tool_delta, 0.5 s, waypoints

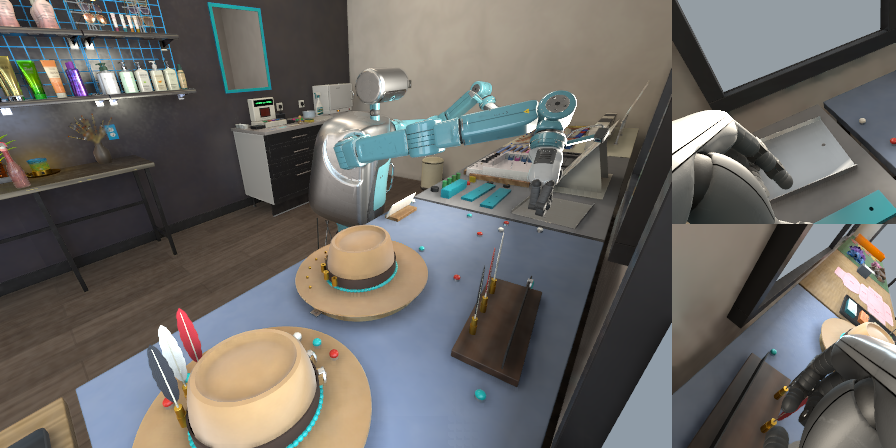R 426 289 591, 8 99 -7, -67 1 -74, 7, tips 18 31 106, 18 63 108, 6 43 74. L 648 257 1322, -29 91 -31, -73 0 69, 20, tips 15 -22 124, 16 -71 125, 7 -44 74. Base. Camera 1320, -3 44 90, 100 6 0

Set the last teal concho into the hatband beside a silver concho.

R487502676500500500499t500500500i500499500m500500500 L500500500500500500501t500499500i499500500m500500500 B500500500
